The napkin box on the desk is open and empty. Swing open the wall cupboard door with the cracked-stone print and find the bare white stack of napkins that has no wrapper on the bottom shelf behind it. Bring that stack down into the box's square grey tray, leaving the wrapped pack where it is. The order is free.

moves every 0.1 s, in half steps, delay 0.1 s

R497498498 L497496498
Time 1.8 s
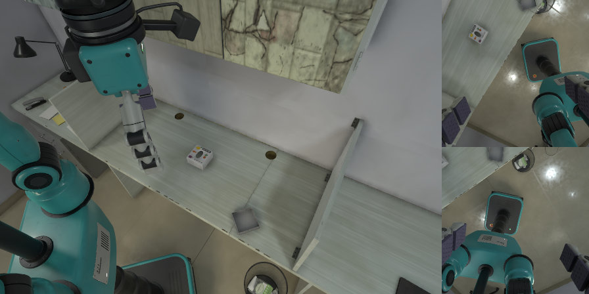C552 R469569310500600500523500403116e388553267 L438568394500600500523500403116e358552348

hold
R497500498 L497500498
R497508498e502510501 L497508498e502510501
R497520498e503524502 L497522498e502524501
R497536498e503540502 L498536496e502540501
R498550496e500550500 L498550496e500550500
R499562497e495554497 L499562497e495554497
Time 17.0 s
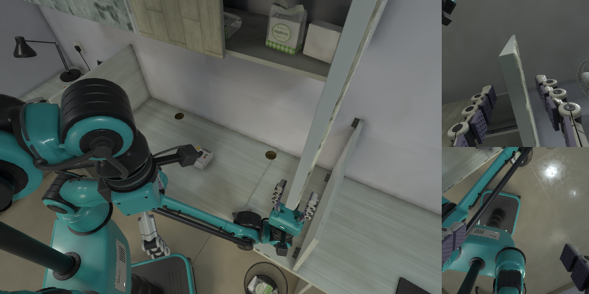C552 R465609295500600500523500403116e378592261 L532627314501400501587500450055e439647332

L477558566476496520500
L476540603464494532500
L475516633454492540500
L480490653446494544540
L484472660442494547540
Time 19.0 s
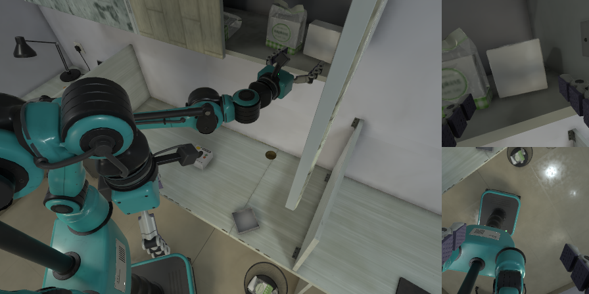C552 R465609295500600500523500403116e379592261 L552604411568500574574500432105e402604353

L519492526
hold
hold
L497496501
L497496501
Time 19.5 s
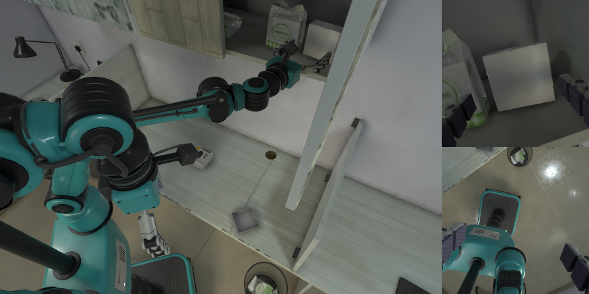C552 R464609295500600500523500403116e378592261 L557603417568500574574500432105e408607355

hold
hold
hold
hold
L497496498
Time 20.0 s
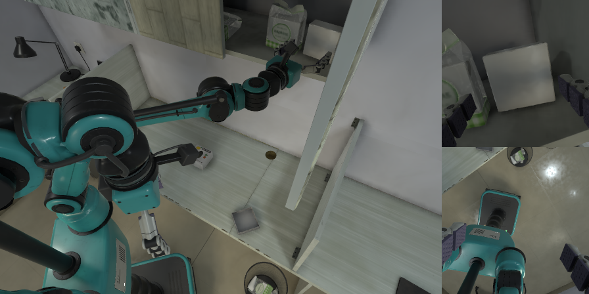C552 R465609295500600500523500403116e379592261 L557603418568500574574500432105e408607355

L496496495
hold
hold
L497496498
hold
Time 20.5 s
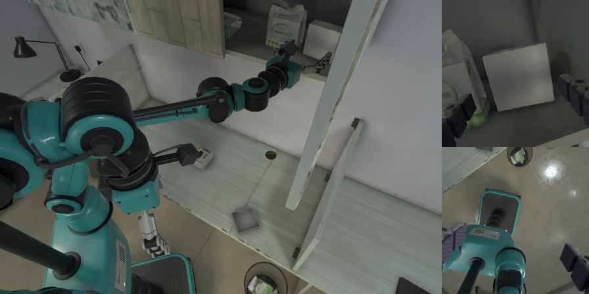C552 R465609295500600500523500403116e379592261 L557603417568500574574500432105e408607355

hold
L502496501
L506496501
L516496505500498500500
L524498510
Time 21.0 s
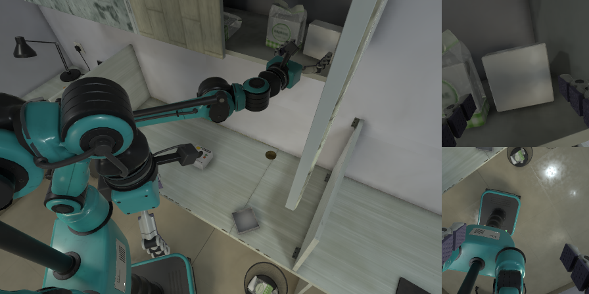C552 R464609295500600500523500403116e379592261 L558603417568500574574500432105e408608355

L530498519
L531498526500498500500
L529496530
L524496529
L518496523
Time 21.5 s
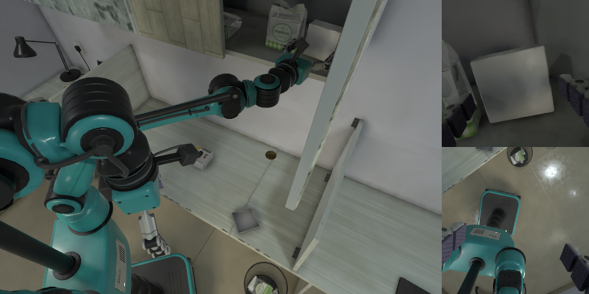C552 R465609295500600500523500403116e378592261 L564603421566501575575500434105e416614357

L511496516
L505496508
L501496503
hold
hold
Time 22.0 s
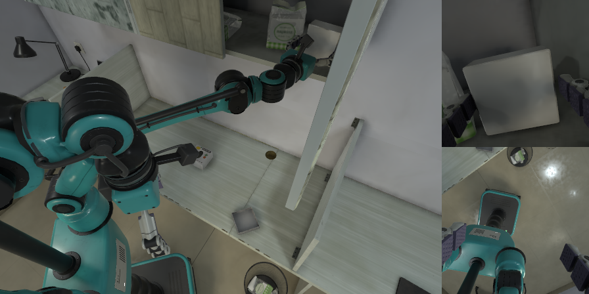C552 R464609295500600500523500403116e378592261 L567603425566501575575500434105e420618359

L496496500500500500485
hold
hold
hold
hold
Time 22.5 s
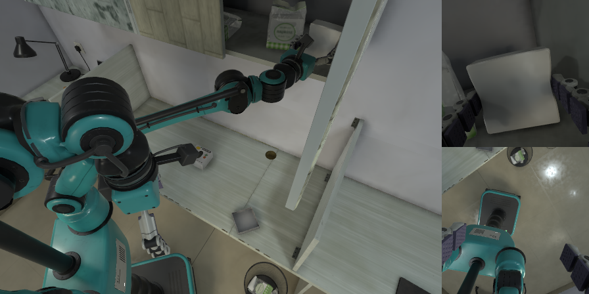C552 R464609295500600500523500403116e378592261 L567603425566501575575500434090e420618359

hold
hold
hold
hold
L497494498
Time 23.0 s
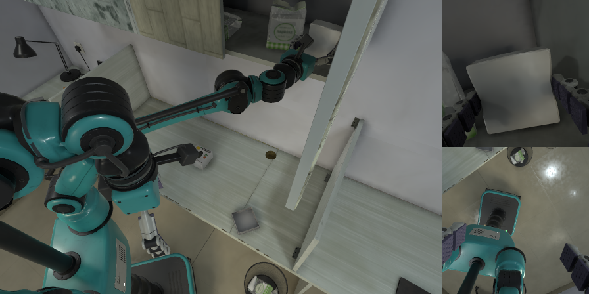C552 R465609295500600500523500403116e378592261 L567603425566501575575500434090e420618359

L495490497
L493484493
L491480492
L489480491
L491484492
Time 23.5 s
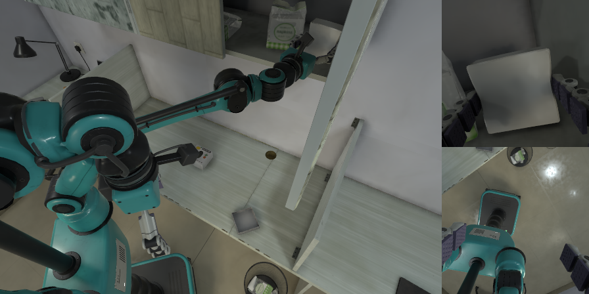C552 R465609295500600500523500403116e378592261 L567602424566501575575500434090e420618359

hold
hold
hold
hold
hold
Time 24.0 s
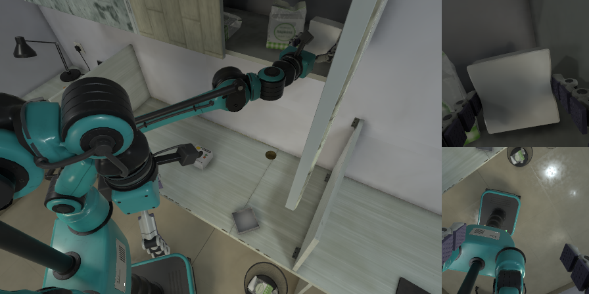C552 R465609295500600500523500403116e378592261 L566600423566501575575500434090e419617358

L490494494
L482494484
L468494468
L454494450
L439490431501502498500
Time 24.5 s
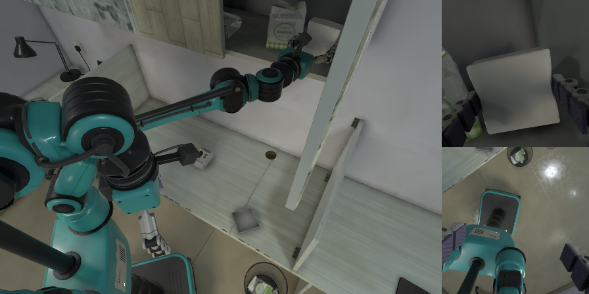C552 R465609295500600500523500403116e378592261 L564600421566501575575500434090e417614357

L429488418501504498500
L423486409500510496500
L421490403501518494500
L423506400500532488500
L426532399501544484500
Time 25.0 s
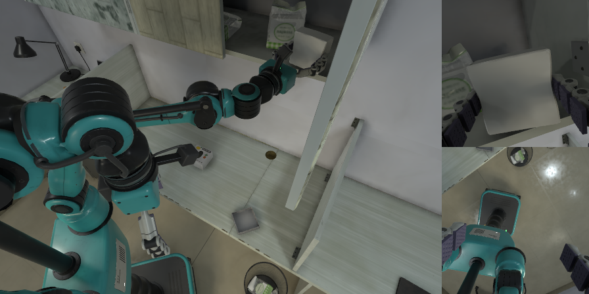C552 R464609295500600500523500403116e379592261 L550599405570498571571499430090e398602351

L433568404498552485500
L441600413497558489500
L454626424493558496500
L462640436492556502500
L470648443490550512500
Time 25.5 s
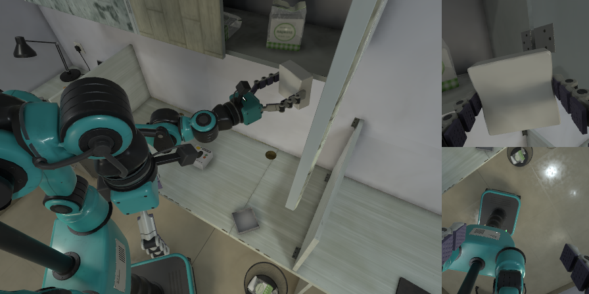C552 R464609295500600500523500403116e379592262 L537613385590491542541493409090e377594350

R498498499 L474650451488546519500
L477642455487540525500
L478632463487536528500
L479632473486532534500
L478642475484530540500
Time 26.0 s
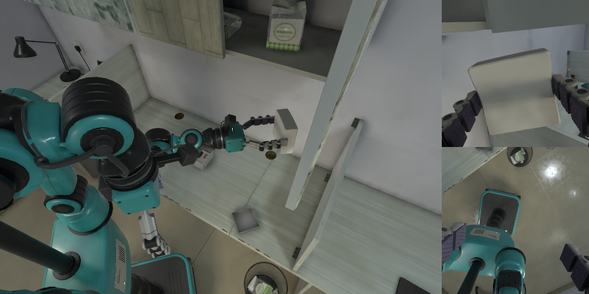C552 R465609295500600500523500403116e379592262 L533644373599503511511488401090e378594352

L480650468484528544500
L478654463485524550500
L479654458485522554500
L479654458487518558500
L476654459488516561500
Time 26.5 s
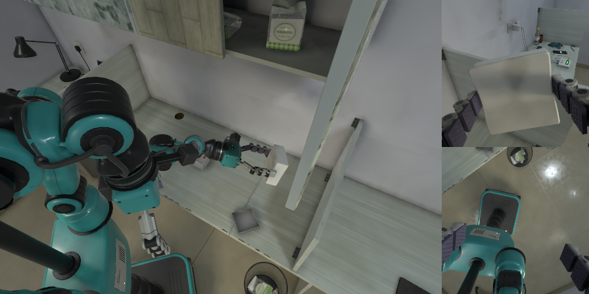C552 R465609295500600500523500403116e379592262 L529676366594533490497477403090e387597355

L476654459488512564500
L476652459492510566500
L476652456496506566500
L476650456501502567500
L474650455502500568500
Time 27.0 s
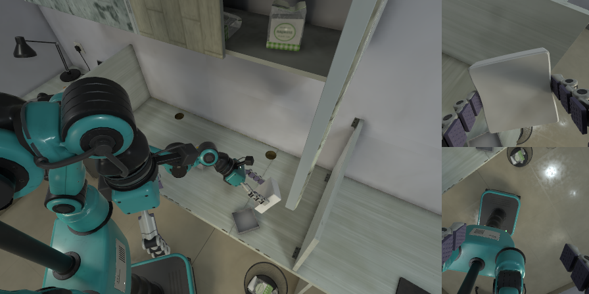C552 R465609295500600500523500403116e379592262 L525709357570568478501469405090e402604357

L474650455507496568500
L473650457511494566500
L473646457517490563500
L473640457520488558500
L473624460522488552500
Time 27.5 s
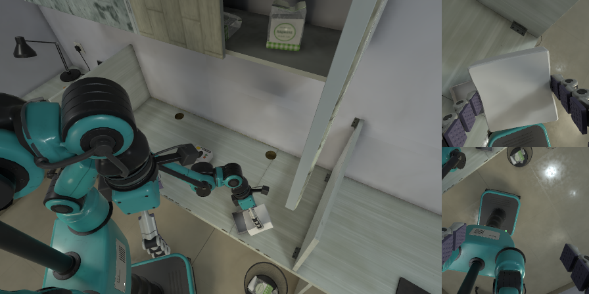C552 R465609295500600500523500403116e379592261 L520742348531594484517478404090e422619353

L477604465521490542500
L484578473518492532500
L487552483512494522500
L492528490509496513500
L493512496
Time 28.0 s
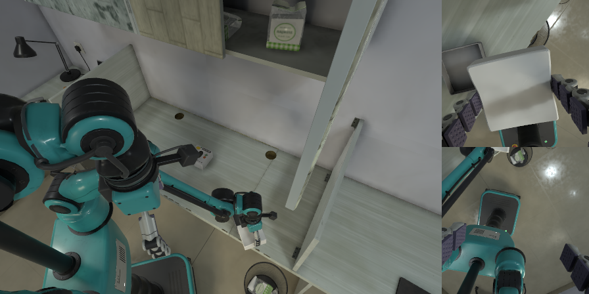C552 R465609295500600500523500403116e378592261 L516764341503600498528498404090e436637345

L497502498
hold
hold
hold
hold
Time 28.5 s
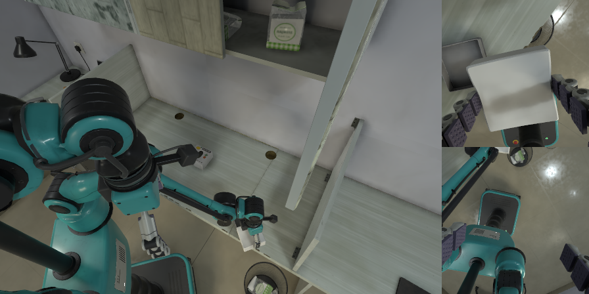C552 R465609295500600500523500403116e378592261 L515766341500600501529500404090e437639344

L499496502
L501498503
hold
hold
hold
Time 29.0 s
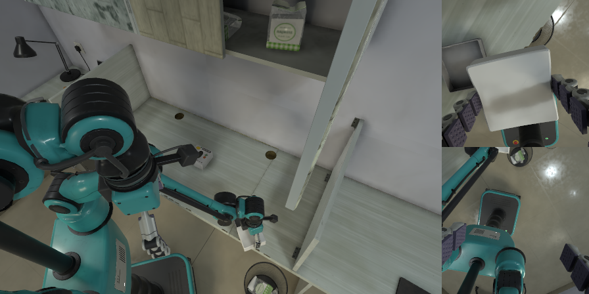C552 R465609295500600500523500403116e378592261 L516766341500600500529500404090e437639345

hold
L496496510
L495498523
L494502548
L491508567
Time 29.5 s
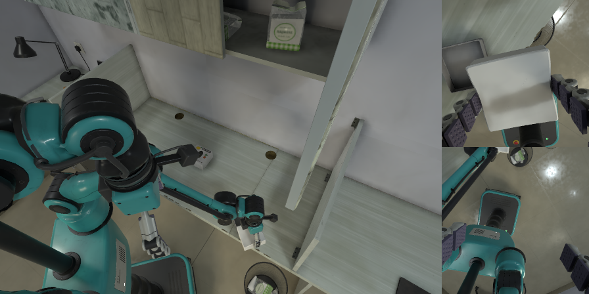C552 R465609295500600500523500403116e378592261 L515766342500600500529500404090e437639345

L489516590
L486524602
L486538605499498502500
L486552597
L489572578
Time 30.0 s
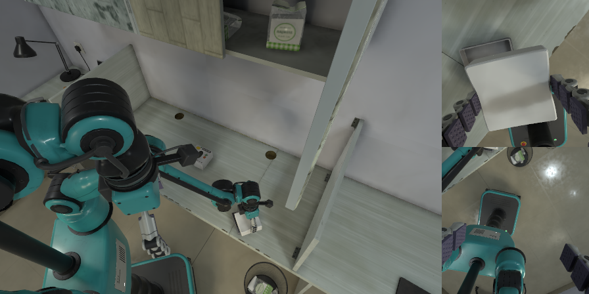C552 R465609295500600500523500403116e378592261 L513771360500600500529500404090e438642354

L491584556
L494588532
L496582514
L498566503
L497552501
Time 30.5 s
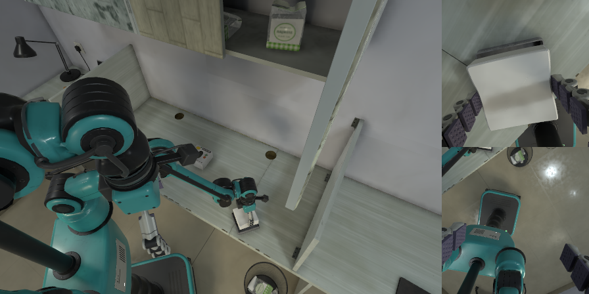C552 R465609295500600500523500403116e378592261 L512788372500600499529500404090e443655361

L497536501
L498526499
L498516499
L498508499
hold
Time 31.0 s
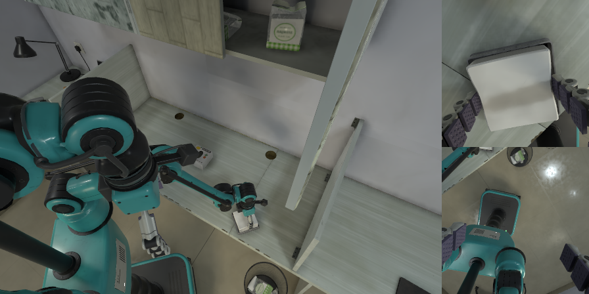C552 R465609295500600500523500403116e378592261 L512797372500600500530500404090e444663362

hold
hold
L498496499500500500516
hold
hold
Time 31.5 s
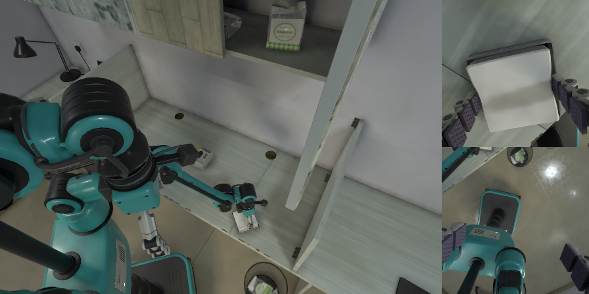C552 R465609295500600500523500403116e378592261 L512798372500600500530500404090e445664362

hold
hold
hold
L499496502
L499486502
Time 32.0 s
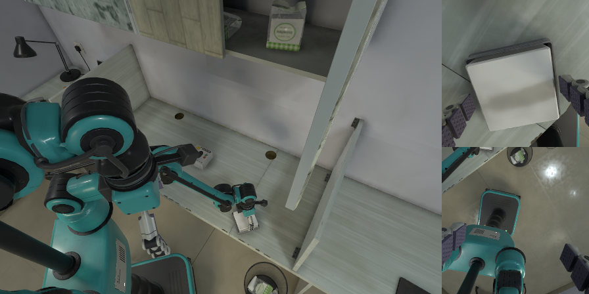C552 R465609295500600500523500403116e378592261 L512797372499600500530500404106e445663361

L497470501
L494442499
L492414497500500500510
L485388498
L479372496
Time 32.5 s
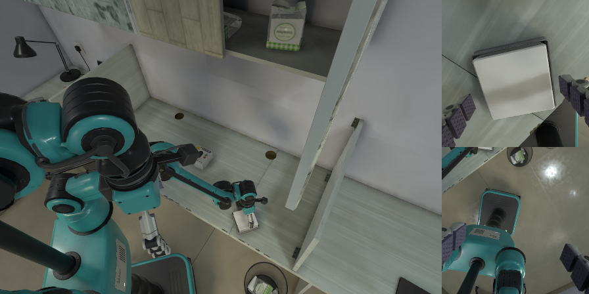C552 R465609295500600500523500403116e378592261 L512790372499600500530500404106e443657361

L470372495
L467380496
L470402495
L476428497
L485458498
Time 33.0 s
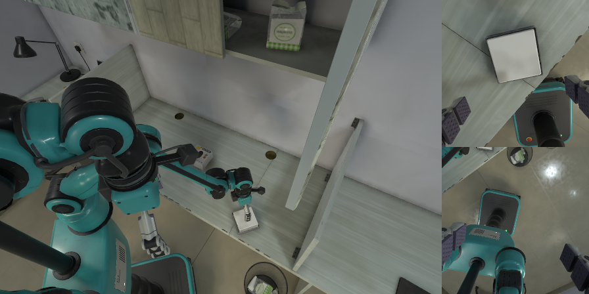C552 R464609295500600500523500403116e378592261 L506765371500600500530500404116e434635360

hold
L496492500
hold
hold
L498496499
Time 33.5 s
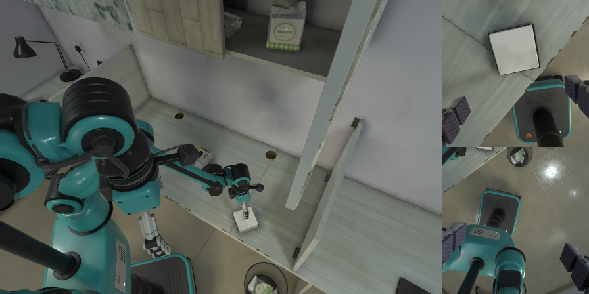C552 R465609295500600500523500403116e379592261 L505760371499600500529500404116e431631359

hold
hold
hold
L498496499
hold
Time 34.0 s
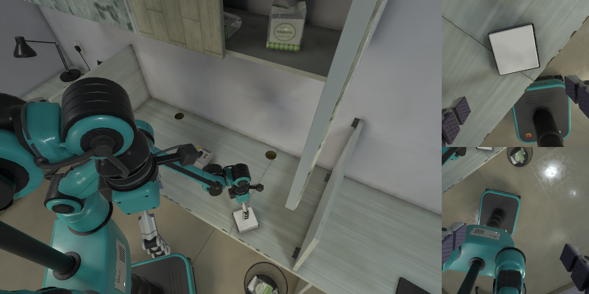C552 R465609295500600500523500403116e379592261 L505760371499600500530500404116e431631359

hold
hold
hold
hold
hold
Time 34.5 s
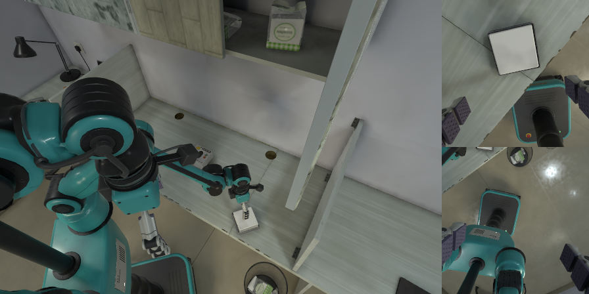C552 R465609295500600500523500403116e379592261 L505760370499600500530500404116e431630359

hold
hold
hold
hold
hold
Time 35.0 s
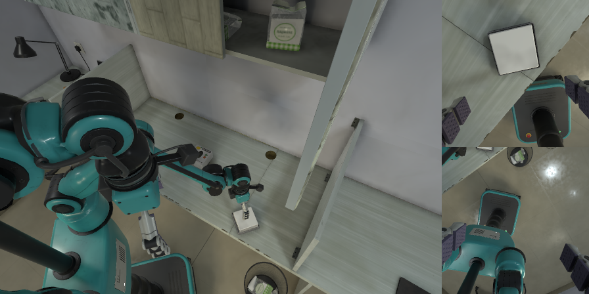C552 R465609295500600500523500403116e379592261 L505760370499600500529500404116e431630359

hold
hold
hold
hold
hold
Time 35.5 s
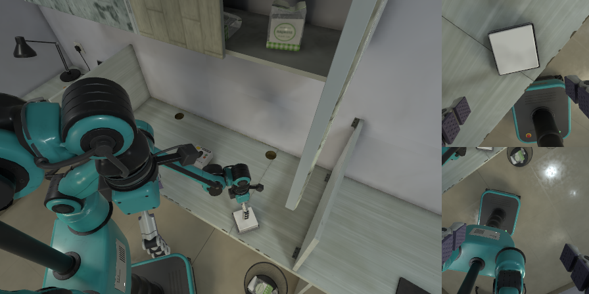C552 R465609295500600500523500403116e379592261 L505760370499600500530500404116e431630359

done
